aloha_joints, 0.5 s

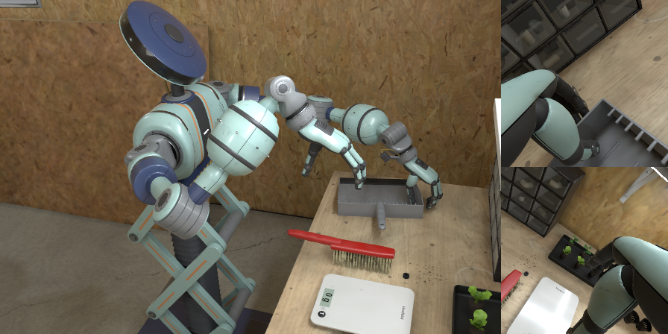R joints 102 49 -57 94 -106 104 -142, 567 -292 1242, 0 0 -100, 100 0 0, 96, tips 15 -12 123, 21 106 124, 4 106 125, -13 107 122. L joints 79 21 -73 62 58 -62 34, 746 111 929, -2 -7 -100, -99 16 1, 28, tips 16 -26 124, 21 -70 126, 5 -68 125, -12 -64 121. Torso joints 374. Camera 763 -1184 1808, -34 79 -51, 93 35 -8
[1.374, 0.370, -1.277, 1.078, 1.015, -1.080, 0.591, 0.30, 0.016, -0.026, 0.124, 0.021, -0.070, 0.126, 0.005, -0.068, 0.125, -0.012, -0.064, 0.121, 1.779, 0.853, -0.989, 1.632, -1.857, 1.814, -2.485, 1.00, 0.015, -0.012, 0.123, 0.021, 0.106, 0.124, 0.004, 0.106, 0.125, -0.013, 0.107, 0.122, 0.374]

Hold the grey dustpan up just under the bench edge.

[1.391, 0.369, -1.268, 1.080, 1.023, -1.101, 0.587, 0.30, 0.016, -0.025, 0.124, 0.021, -0.068, 0.126, 0.005, -0.069, 0.125, -0.012, -0.069, 0.121, 1.779, 0.854, -0.989, 1.633, -1.857, 1.814, -2.485, 1.00, 0.015, -0.012, 0.123, 0.021, 0.106, 0.124, 0.004, 0.106, 0.125, -0.013, 0.107, 0.122, 0.374]
